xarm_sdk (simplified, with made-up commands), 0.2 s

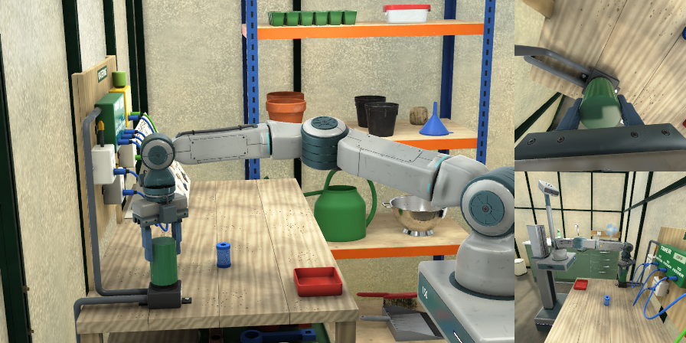R 701 -241 120, 0 0 -100, -85 -53 0, 57. Base. Camera 578 1206 650, -6 -97 -24, -100 6 -2
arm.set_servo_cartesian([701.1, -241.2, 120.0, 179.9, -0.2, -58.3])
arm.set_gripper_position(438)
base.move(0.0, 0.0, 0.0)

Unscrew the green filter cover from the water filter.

arm.set_servo_cartesian([700.8, -242.1, 118.8, 179.5, -0.5, -57.7])
arm.set_gripper_position(361)
